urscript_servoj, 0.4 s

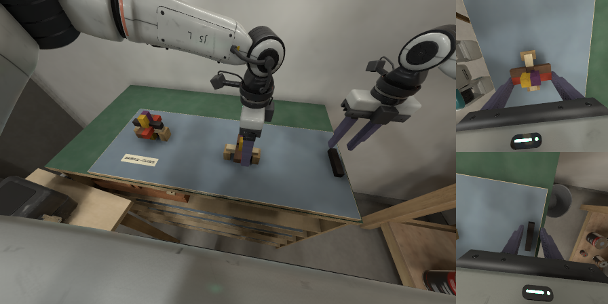R joints 102 51 -102 92 98 -88 42, 497 -291 72, 0 0 -100, -2 -100 0, 45. L joints 112 9 -112 90 -66 73 -18, 437 -2 72, 0 0 -100, 100 -3 0, 98. Torso joints 355. Base. Head 9 53. Camera 143 11 436, 59 9 -80, 15 -99 0
servoj([1.7844, 0.8914, -1.7738, 1.6111, 1.7052, -1.5319, 0.7246]) # right
rq_move(164) # right
servoj([1.9628, 0.1547, -1.9563, 1.5738, -1.1595, 1.2700, -0.3173]) # left
rq_move(59) # left
set_torso([0.355])
set_base([0.000, 0.000, 0.0000])
set_head([0.1550, 0.9284])

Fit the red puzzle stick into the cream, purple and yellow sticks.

servoj([1.9618, 0.1540, -1.9576, 1.5744, -1.1610, 1.2682, -0.3162]) # left
rq_move(25) # left
